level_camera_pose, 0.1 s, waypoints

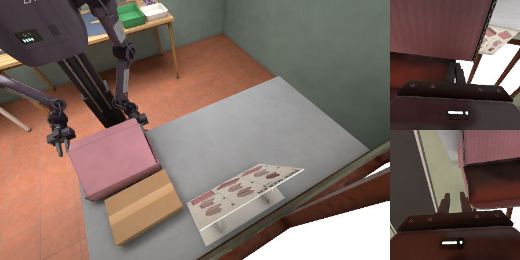R -661 741 393, 45 11 -88, 89 -3 45, 24. L -304 762 507, 50 -8 -86, 87 7 49, 2. Base. Camera 885, -4 83 56, 100 4 0
R335685348545511412589497545024 L424690377550492414587507549002 B500500500

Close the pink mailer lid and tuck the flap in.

R335680348544525414589497545024 L424691377550493414587507550000 B500501500
